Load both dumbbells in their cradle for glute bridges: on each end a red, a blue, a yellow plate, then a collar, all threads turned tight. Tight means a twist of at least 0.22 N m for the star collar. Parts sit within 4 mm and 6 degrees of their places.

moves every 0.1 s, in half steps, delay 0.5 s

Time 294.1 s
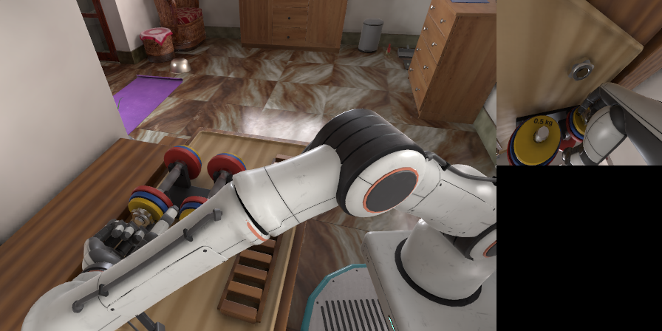C540 R441625349536506593433571521063t521508676i523622678m509562605r486557594l469555585e528556311

Ri499497500
R501498501i500496500
hold
Ri501496501
Ri501496501
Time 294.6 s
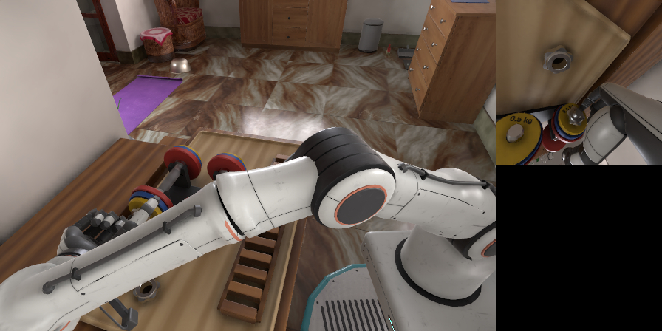C540 R434621352535507593433571521066t521508676i521628678m509562605r486557594l469555585e526559312

R501492504
R500484506i500496500
R504468504i500495500
R510456502
R523456498i500493500
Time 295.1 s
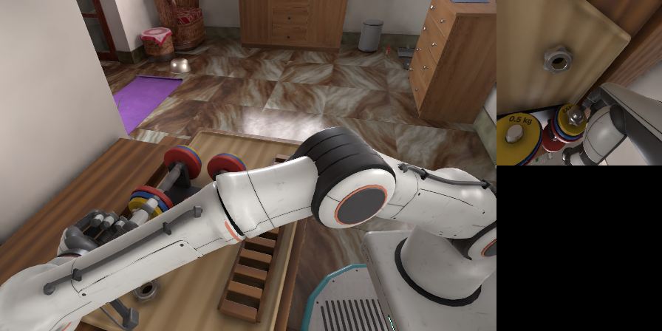C540 R433620352535506593432571521065t521508676i521627678m509562605r486557594l469555585e526559312

R534466493i501492500
R544482489i502491501
R551496488
R551514488i504493501
R547532492i505497501
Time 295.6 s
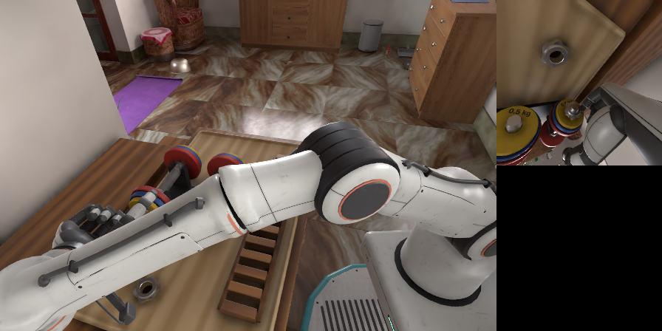C540 R435612352535507594432570520066t521508676i520628678m509562605r486557594l469555585e529555313

R534544496i505503501
R520548501i503507500
R507554504i504510500
R496558504i504514500
R489554494i505522501
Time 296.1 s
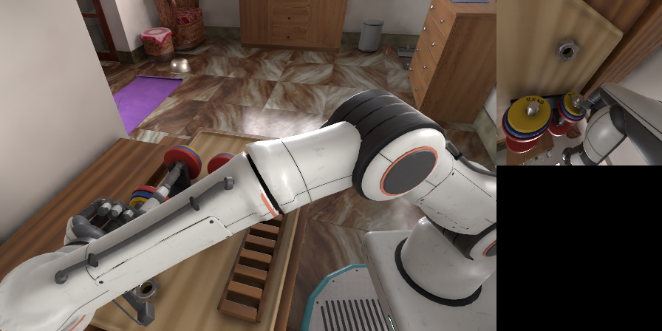C540 R445612348534507594431569520059t521508676i521615678m509562605r486557594l469555585e537546312

R476530486497502494500i503525500
R469514490490508504500i502526499
R466510504484516512500i499523498
R464508511480520516500i497498500
R463508516480520516500i496491501
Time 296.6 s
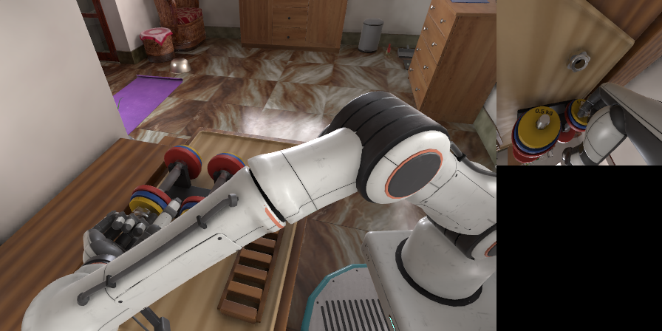C540 R446622348535506593431569521056t521508676i523609678m509562605r486557594l469555585e533550310

R458502534481520518500
R459496547482516516500i499495500
R475494534490510510500
R494496514
hold
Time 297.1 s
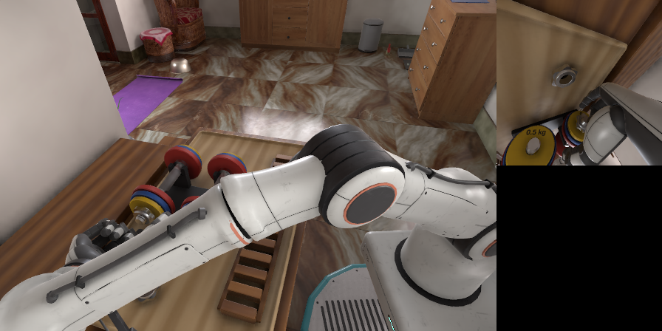C540 R437627347545520587428566522068t521508676i523632678m509562605r486557594l469555585e525561312

hold
hold
hold
R500500503
hold
